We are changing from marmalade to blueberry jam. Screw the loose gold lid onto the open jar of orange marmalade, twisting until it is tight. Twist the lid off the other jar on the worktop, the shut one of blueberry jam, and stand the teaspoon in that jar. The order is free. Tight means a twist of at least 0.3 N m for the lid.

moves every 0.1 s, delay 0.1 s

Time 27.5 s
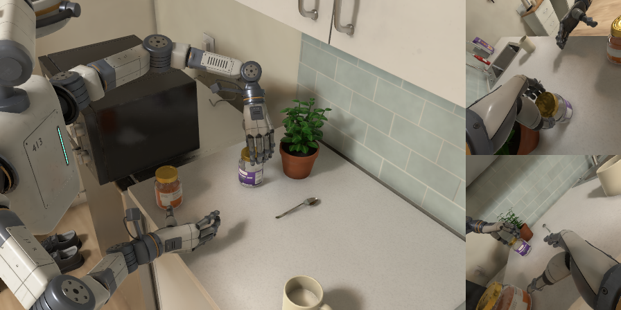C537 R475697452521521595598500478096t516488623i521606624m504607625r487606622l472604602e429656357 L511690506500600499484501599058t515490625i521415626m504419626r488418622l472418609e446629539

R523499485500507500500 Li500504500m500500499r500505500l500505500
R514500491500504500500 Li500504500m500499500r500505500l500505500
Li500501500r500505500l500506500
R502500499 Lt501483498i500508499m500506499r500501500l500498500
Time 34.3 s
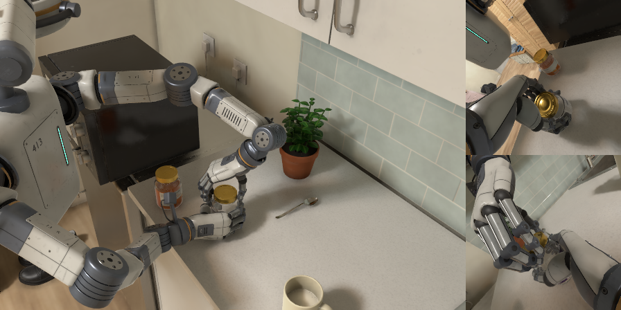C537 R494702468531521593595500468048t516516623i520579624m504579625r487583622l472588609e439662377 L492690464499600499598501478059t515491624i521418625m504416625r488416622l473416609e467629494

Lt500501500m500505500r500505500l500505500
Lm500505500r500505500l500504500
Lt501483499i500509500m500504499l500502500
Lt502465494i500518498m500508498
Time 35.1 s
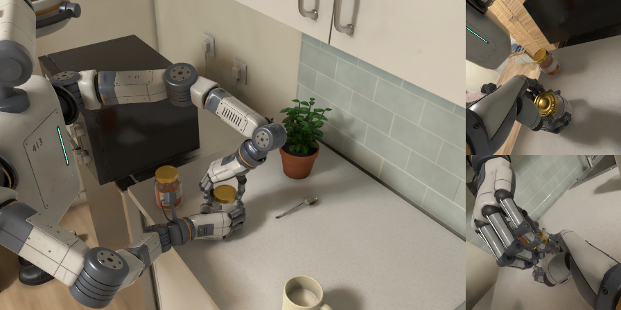C537 R494702468531521593595500468048t515516623i520579624m504579625r487583622l472588609e439662377 L492690464499600499598500478052t515487624i521419626m504420625r488424622l473422609e467629494

Lm501517496
hold
hold
hold
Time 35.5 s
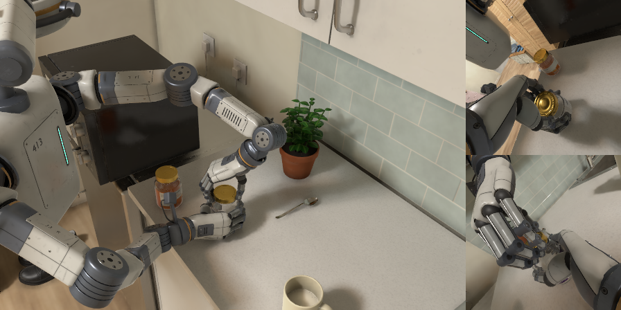C537 R494702468531521593595500468048t515516623i520579624m504579625r487583622l472588609e439662377 L492690464499600499597500478052t515487625i521419626m504420626r488427622l473425609e467629494

hold
hold
Rt499541488l500499500
hold
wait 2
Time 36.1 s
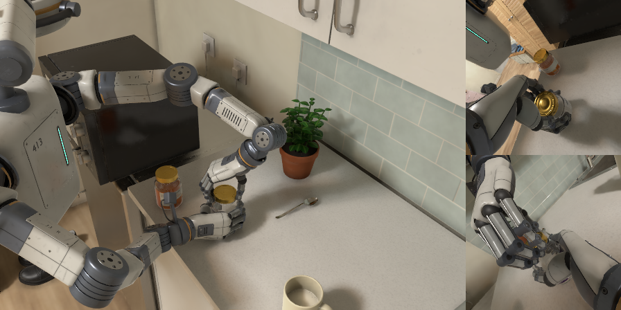C537 R494702468531521593595500468048t515516623i520579624m504579625r487583622l473588609e439662377 L492690464499600499598500478052t515487625i521419626m504420626r488427622l473425609e467629494

hold
L500499500500499500500
L500499500500495500500
L500499500500490500500
L500499500500487500500t506456486
L500499500500485500500
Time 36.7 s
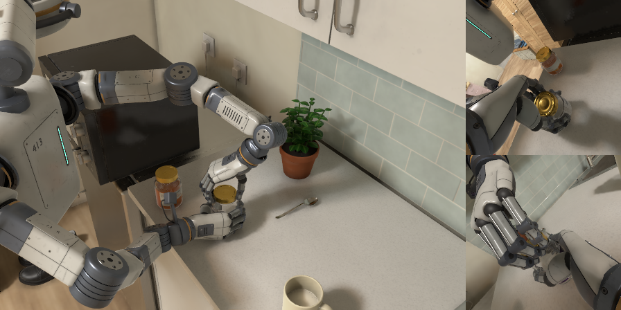C537 R494702468531521593595500468048t514516623i520579624m504579625r487583622l473589609e439662377 L493690464500600500599500487052t511486624i522419626m504419626r488427622l473425609e467630496

L500498500500483500500t511456485m500518495e500498509
L500498499500482500500
R500501501 L500498499500482500500t517456486m499519495r500507498
L500498499499480500500t520455486
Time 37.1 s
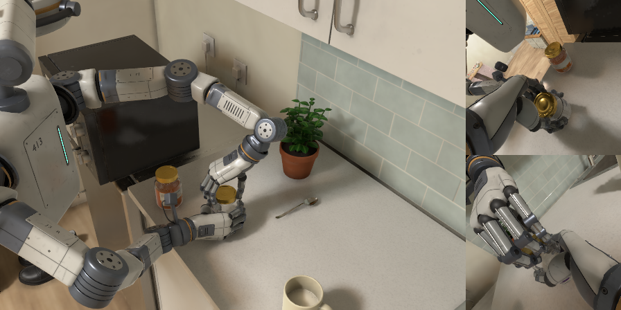C537 R494702467530521593595500469047t513516623i521578624m504578625r488583622l473589608e439661377 L492690464500600500599500510052t504486623i523420626m506418626r488426622l473425609e467629500

Rt503540488i500479496l498497501 L501498499499478500500t523455485
L501498500500478500500t524455485i495527493r500500501e497497516
L501498500500485500500t525454484i494528493r500498501
L501498499
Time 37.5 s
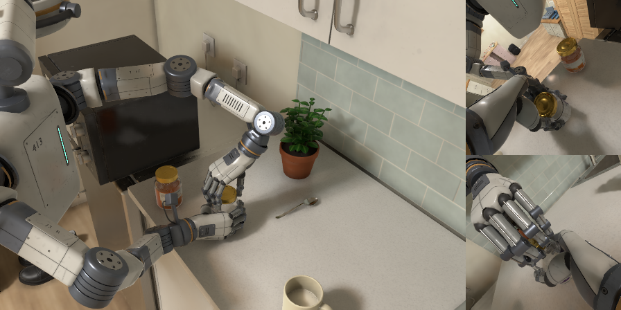C537 R494702468529521593596500470047t513516623i521578624m504578625r488583622l472589608e439661377 L492690464500600501593500535051t509486624i525421626m504419626r487428622l473425609e465629506

Rt504540489l499498501 L501498499499496500500t520454484r500501500
hold
L500499499500495500500
L500499500500483500500
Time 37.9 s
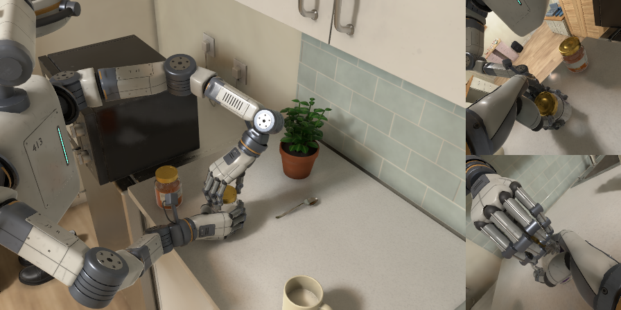C537 R494702468529521593595500470047t514516623i521578624m504578625r488583622l472590609e439661377 L492690464500600500592500538052t517487625i523420626m503420626r487429622l473425609e465629507

Rt504541488l499499500 L500499501500469500500t509455484m502515496r500498500
L500499503500458500500t500456485i498529493e485494539
L500498503500452501500t496457486r500499500
L499498502500449501500t494457486r500504499
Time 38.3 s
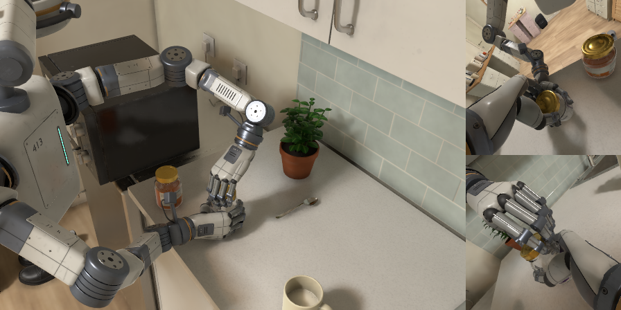C537 R494702468531521593595500469047t514516623i521578624m504578625r488582622l472589609e439662377 L493690464500600500571500571050t529486624i520419626m502423625r487427622l473425609e462628517

L499498501500450500500e474491539
L499498501500453500500t495457486i499529493r500502499
L499498500499458500500t495457486m504515496r500497501e479485522
L499499500499463500500
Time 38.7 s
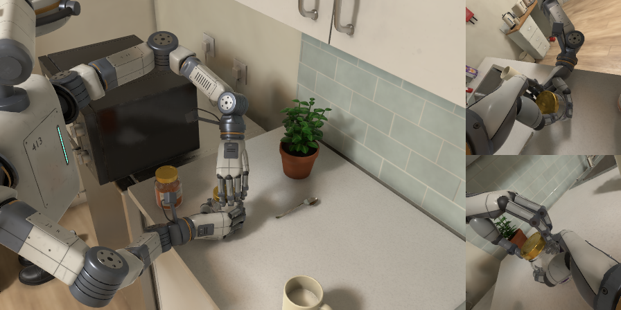C537 R494702468531521593595500468047t515516623i521578624m504578625r488582622l471589609e439661378 L493690464500600501496499600051t524486624i520418626m502421626r487431621l473425609e452625533

Ri499480497l501499500 L499498499499469500500
L500498499500473500500t497457486m503517495r500501500
L500498499500474500500
L499498499499475501500e497487499
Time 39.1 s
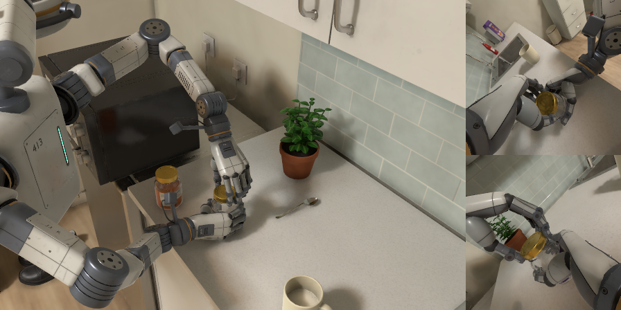C537 R494702468531521593595500468047t515516623i521578625m504578625r488582622l472589608e439662377 L492690464500600501452499588052t519486625i521418626m502420626r487428622l473425609e446618537

L500499500499475501500r500499500e498499502
L500499500500474500500e500508503
L501498500500473500500m503519494r501501499e502515503
L501499500499467500500r501503499e506519500
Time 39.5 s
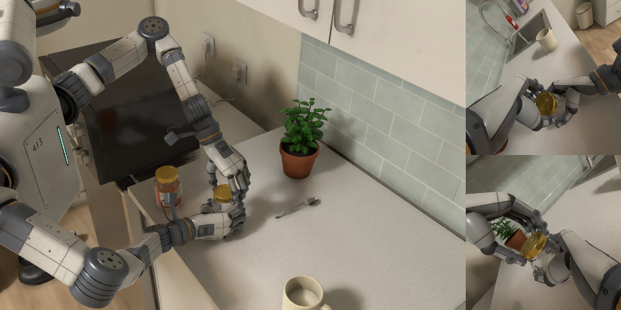C537 R494702468531521593595500468047t515516623i521578625m504578625r488582622l472589608e439662377 L492690464499600501423499564052t516486624i521419626m502419626r487427622l473425609e446616537

L501498501499458499500e513516491
L501498500500451499500r500504499
Rt504540488i499479496r500492499 L502498499500449500500
L502499500500449500500
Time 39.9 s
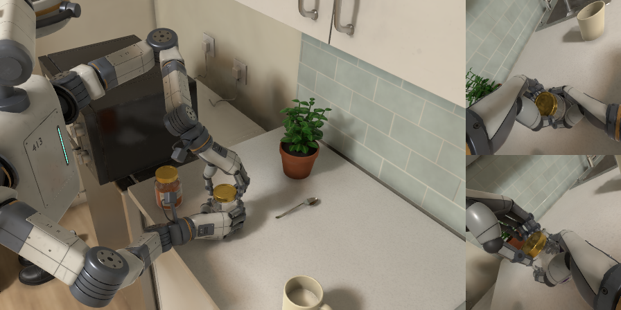C537 R494702468531521593595499468047t514516623i521578625m504578625r488582622l472589608e439662377 L492689464499600500400499505052t516486624i521419626m503420626r488429621l473425609e452622532

L501499500500449500500m503519494r500502500e524495456
L500498501500448499500e520493455
L501498501501449499500
L500499501501448501500t502456485r500499500e512498459
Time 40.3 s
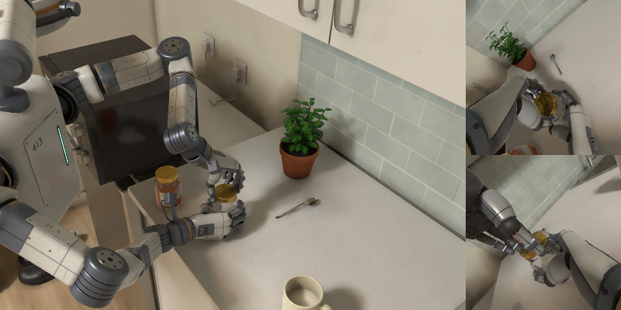C537 R494702468531521593595500468047t515516623i521578624m504578625r488582622l472589608e439662378 L492689464500600499424499435052t516486624i521419626m503420626r487429621l473425609e462621515

L500499501501449501500e507487461
L500498500501448500500e504485462
L500497500501448500500t503456486r501503500e502489466
L500496500501455500500e500494477
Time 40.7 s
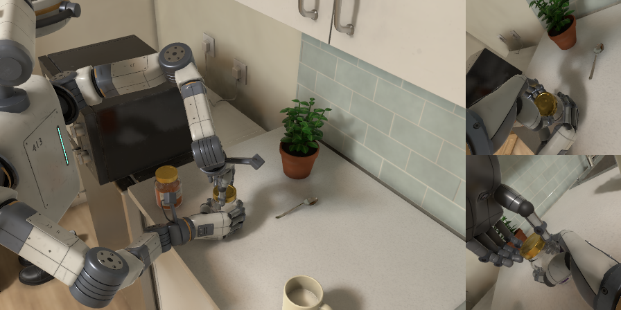C537 R494702468531521593595500468047t515516623i521578624m504578625r488582622l472589608e439662378 L493689464500600499492499400052t514486624i522419626m503419626r487428621l473425609e465618498

L499496500501465501500e499494482
Rt503541488i500480497r500493499l500495501 L499498500500473501500r500499500e496484479
L500499500500484500500e495484483
hold
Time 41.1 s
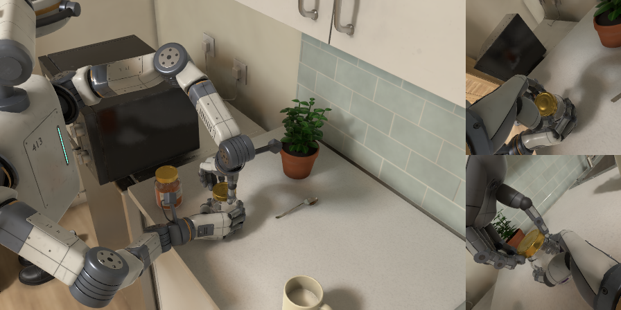C537 R494702468531521593595500468047t516516623i521578624m504578625r488582621l472587609e439662377 L493687464500600500541500409052t515486624i522419625m503420626r487428622l473425609e465614488

L500500500r500502500
L500500500500500500500
hold
Lr500499500
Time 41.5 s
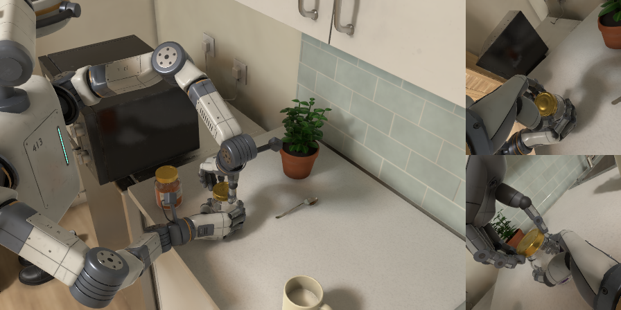C537 R494702468531521593595500468047t516516623i521578624m504578625r487582621l472587609e439662377 L492687464500600500543500410052t515487624i522419625m503420626r487429622l473425609e464612486

L500500501
L500496501
L501492499t504456486m503519495r500502499
L503488496500503500500
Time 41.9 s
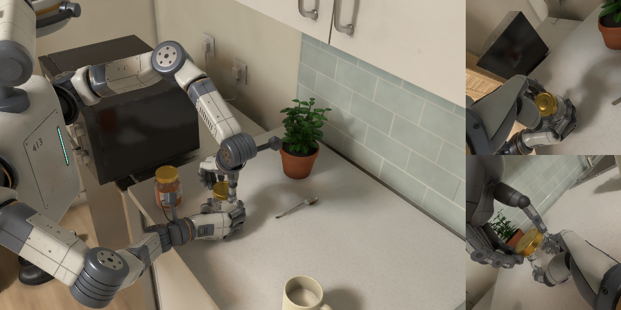C537 R494702468531521593595500468047t516516623i521578624m504578625r487582621l472587609e439662377 L492686464500600500543500410052t515486624i522419625m503420626r487428622l473425609e464612487

Rl501498500 L507486492500507500500
L515488483500515500500
L522494474500522500500
R500499500 L528500468500527500500
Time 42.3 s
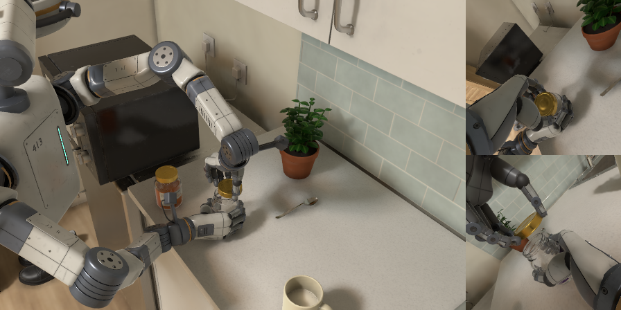C537 R494702468531521593595500468047t516516623i521578624m504578625r487582621l473587609e439662377 L497681459500600500527500404052t515487624i522419625m503420626r487429621l473425609e463610483

R500497500 L530506466500530500500
R501493504 L528513465500532499500e499525476
R504490509500499500500 L523521467499532499500e501529487
R508490519500497500500t501541489i499479497r500493499l501497501 L518530470499533499500e503531492
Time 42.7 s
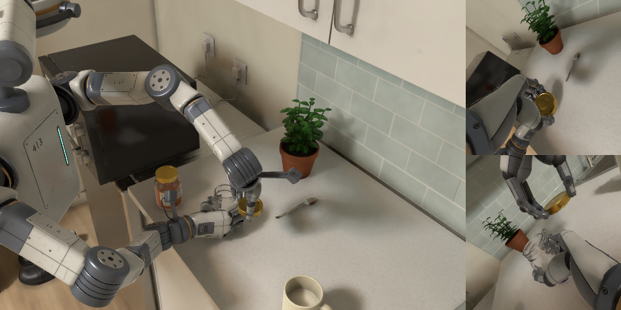C537 R495700469531521593595500468047t516516623i521578624m504578625r487582621l473587608e439661378 L509685444499600500482500402052t515487624i522419625m503420626r487429621l473425609e463618470

R511492529500496500500 L514536473499532499500e502529496
R514495538500495500500 L511537476499529499500e501527499
R516498544500494500500l501498500 L509535479499526498500
R517499545500493500500e499510541 L506530484500520498500e500525500
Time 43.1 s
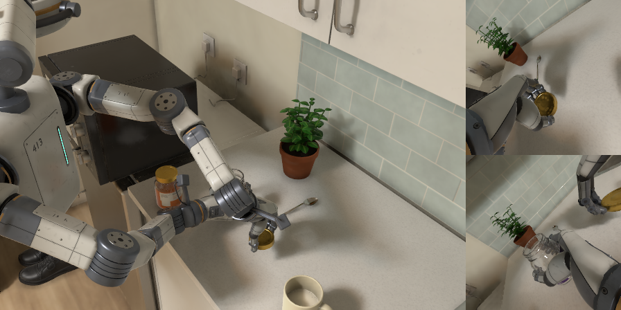C537 R500698483525521595597500475047t515516623i520578625m504578625r487582621l472587609e443660387 L515700432499600500441499419052t515487624i522419625m503420626r487429621l473425609e463631467

R516500543500494500500e492518541 L504525490500513499500t502466492i498522496m502514496e498524500
R514503534500496500500e488519538 L502520495t501488499i499508499m501505499e498518499
R510507526500497500500t501532493i500484498m501488497r500494499e487516534 L501516498t500501500i500499500m500499500r500499500l500499500e498514499
R506510514499498500500t500511499i500494500m500496499r500498500l500499500e490511524 L500511500t500503500i500497500m500497500r500496500l500496500e498510500
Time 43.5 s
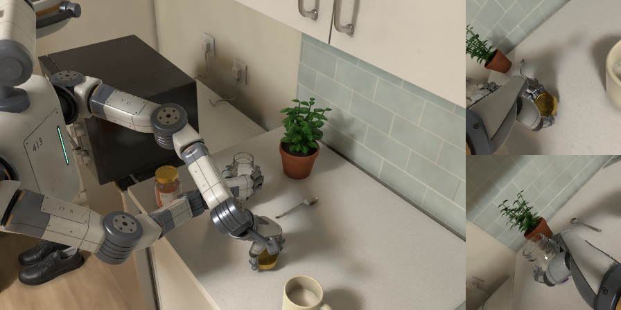C537 R506698500516520597599500483047t515516623i520578625m504578625r487582621l473587608e440666405 L516710429500600500428500430054t515488625i522419625m503419626r487429621l473425609e462641466

R502511506t500499500i500501500m500501500r500501500l500501500 L500508500t500504499i499495500m500495500r500494500l500494500e498507500
R501508501t500497500i500503500m500503500r500503500l501501500 Lt500516498i499483499m501483499r500480500l500482498e499505501
R501504500t500496500i500505500m500505500r500505500l500505500 Lt500516499i499484500m501479499r500482501l500483497
Rt500485500i500517500m500518500r501515500l500513496 Lt500509500i500493500m501479499r500485500
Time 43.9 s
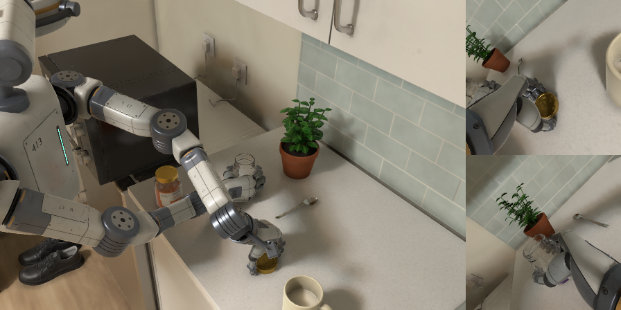C537 R507702503515521597599500485054t515512623i520581625m504580625r487584621l473588608e437670412 L516712428500600500428500430074t515498624i521407625m503411625r487415622l472412609e461644466

Rt501474499i500523500m500526500r501519500l499516493 Lt500500501i500503500m501486499
R500501500i501517500l500510495
Rt500489499i501508499r500510500l500506497 Lt500497501m501498500
R500501500i501502499 L499499500t500498500m500504501
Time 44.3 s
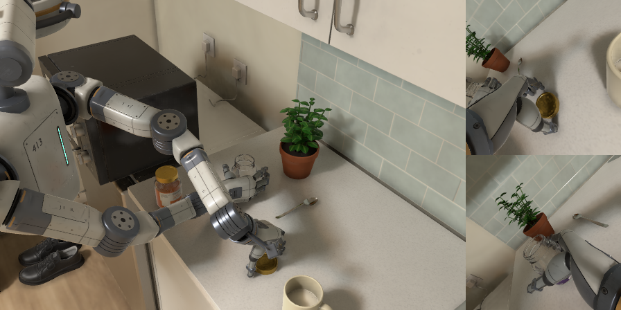C537 R507702503515521597599500485096t516487623i521604625m504605625r488603622l472601604e437670412 L516712429500600500429500430088t515502624i521405625m505393624r487406621l472405606e461644466

L499495500m500506501
Rt500501500 L500486500m499507501e502498507
Ri500503499 L502476501500502500500m499506500e504496511
Ri500505498 L504468503500506500500m500505500e507490516
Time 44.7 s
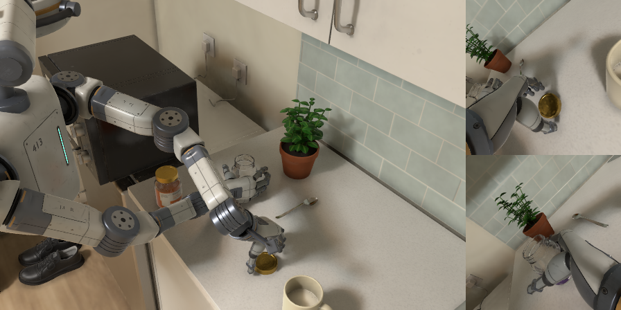C537 R507702503515521597599500485096t515487623i521602625m504607625r488607622l472605602e437670412 L516709428500600500429500430083t515500624i521406625m504399625r487406621l472405606e462644467

L507462504500511500500t500499500m500501500
R500500499i500503499 L509463506500516500500t500501500m500503500l500502501
R500499497 L511466508500519500500t500501500m500503500
R499498490 L510473507500517500500t500501500
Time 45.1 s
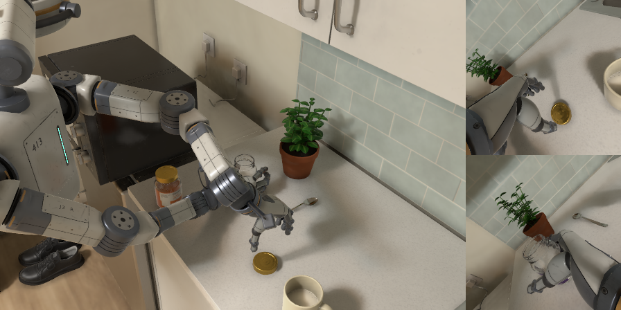C537 R507702503515521597599500485096t515488623i521604625m504607625r488607622l472605602e437670412 L519693431500600500416500445081t515501624i521406625m504404625r487406621l472405607e465637476

R497496481 L507482505500512500500l500499500
R496493470 L504491502500507500500r501500500l500499500
R495492464 L501497501l500498499
R495493467 L500499500
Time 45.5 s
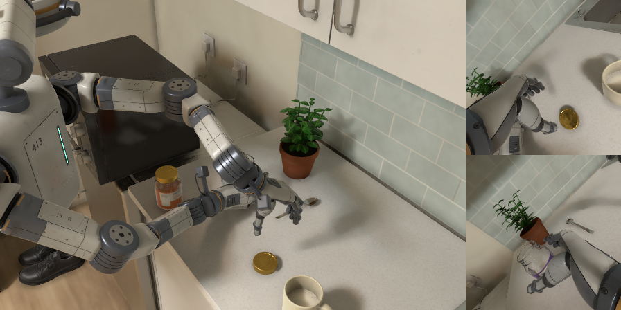C537 R506701495515521597599500484096t515488623i521606624m504607625r488607622l472605602e438669402 L522686433500600500409500459080t515501624i521406625m504406625r487406621l472405607e467633483

R496493474
R497495483
R499498492 Ll499497499
R499500498
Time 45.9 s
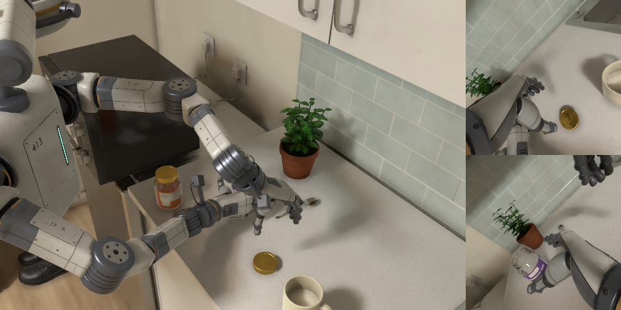C537 R504698482515521597599500484096t515488623i521606624m504607625r488607622l472605602e439667388 L522686433500600500409500459080t515501624i521406625m504406625r488406621l473407608e467633483

hold
R500500500
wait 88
Li499499500m500502500
Lt500503500i498496500m500514497r500509500l500502501
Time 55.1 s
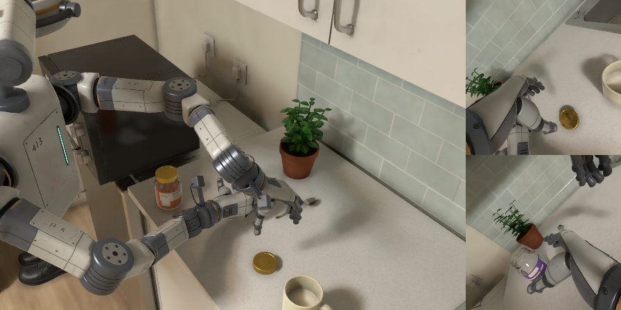C537 R504698482515521597599500485096t515488623i521606624m504607625r488607622l472605602e439667388 L522686433500600500409500459080t515501624i521406625m504406625r488406621l472404607e467633483

Lt500507500i496492500m500536482r500530491l503523504
Lt500509499i495491499m502546460r502552465l506549491
Lt500508498i496493498m502533455r502543449l507554463
Li498497499m502514469r502522460l503531451
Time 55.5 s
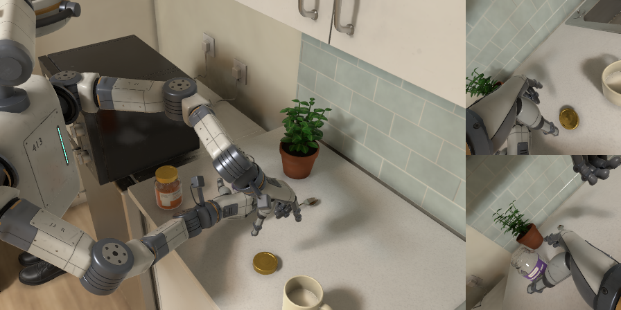C537 R504698482515521597599500485096t515488623i521606624m504607625r488607622l472605602e439667388 L522686433500600500409500459071t515509624i517397625m505450597r488450600l476443606e467633483

Ll500508464
Lm500501496l499497487
Lr500499495l501499496
hold
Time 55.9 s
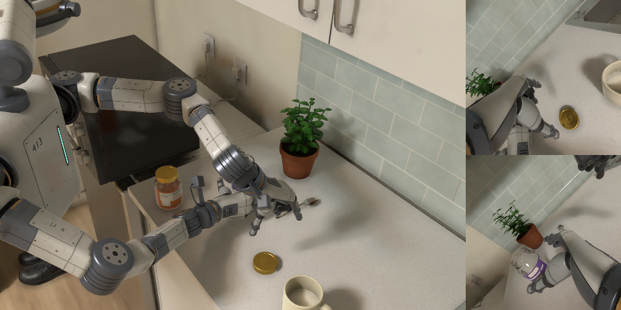C537 R504698482515521597599500485096t515488623i521606624m504607625r488607622l472605602e439667388 L522686433500600500409500459072t515512622i516394624m506456575r490461571l478461562e467633483

Lr500500498
Lr500500499
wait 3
R498498493 Lt500494502i499503501
R495497485500501500500 Lt501483501i500511502
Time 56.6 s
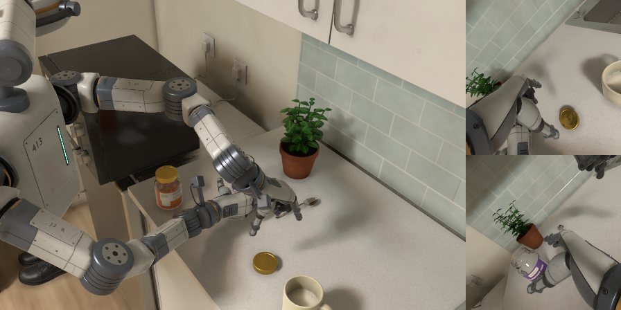C537 R504698482515521597599500485096t515488623i521606624m504607625r488607622l472605602e439667388 L522686433500600500409500459072t515512622i516394624m506456574r490460567l479461560e467633483

R491494473500503500500 Lt501482498i500512502
R488491463500503500500e496485463 Lt500487495i500513498
R485491454500503500500e491482456 L500500501500501500500t500490489i500510492
R483491449500504500500 L501499502500502500500t501490485i500511485
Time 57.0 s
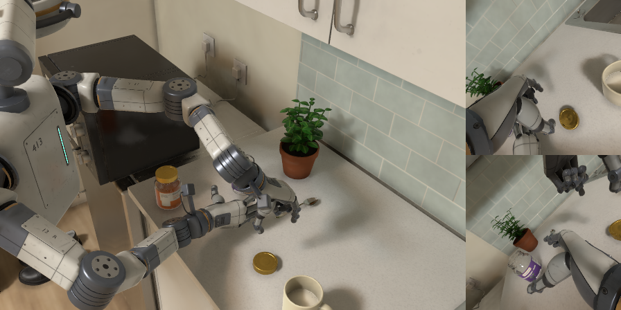C537 R500695469519521596598500481096t515488623i521606624m504607625r488607622l472605602e438663376 L522686433500600500409500459045t515493620i515410625m506456574r490460567l479461560e467633483

R480493447500504500500 L502499505500507500500t501488488i501511485
R477495446501505499500 L503499510500512500500t501488493i501510490
R475497445501505499500 L504498514500516500500t500491498i501510496
R474498445500505500500 L505497517500520500500t500496499i501509499e500497533
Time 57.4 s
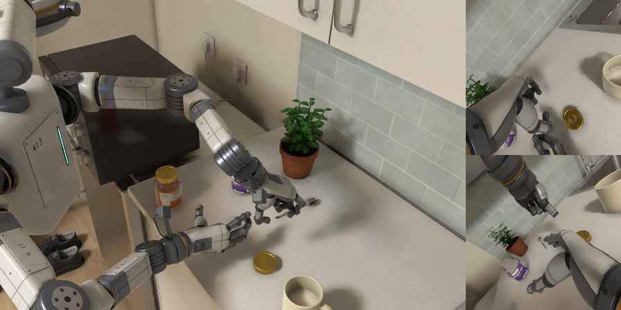C537 R491692445527521594596500473096t515488623i521606624m504607625r488607622l472605602e427658357 L523685436500600500404500472023t517479607i516425608m506456574r490460567l479461560e467633489

R474498445500505500500 L506497518499522500500i501505500e497496535
R474499444500506500500 L506498519500523500500i500504500
R474499443501506500500 L506498519500523500500i500502500
R474499445501505500500 L506498519500523500500t501497500
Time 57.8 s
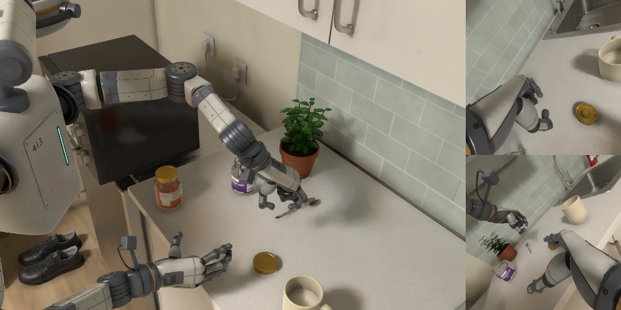C537 R479692421535521591593500464096t515488623i521606624m504607625r488607622l472605602e408653341 L526684444500600500400500505017t516476606i517432608m506456574r490460567l479461560e466632503

R475500449500505500500 L506499520500523499500t501500500i500502499
R479499457500504500500 L505502520500522499500t501496499i501506498m500500498r500500498l500500498
R485499468500503500500 L505507520500522500500t500499499i500502499m501500500r500500499l500500499
R491500480 L504511521500521500500t500495498i501505498m500500498r500500498l500500498
